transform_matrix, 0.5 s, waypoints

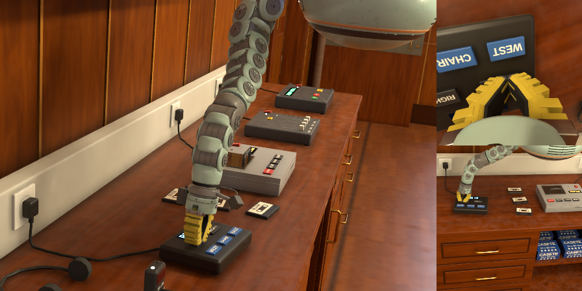R 283 375 55, 3 20 -98, 14 97 20, 0. Camera -73 1672 659, 23 -93 -28, -96 -27 9
matrix: -0.990 0.136 0.032 0.283 0.140 0.970 0.199 0.375 -0.004 0.202 -0.979 0.055; gripper: 0.000

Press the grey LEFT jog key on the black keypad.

matrix: -0.990 0.136 0.033 0.278 0.140 0.969 0.204 0.354 -0.004 0.207 -0.978 0.077
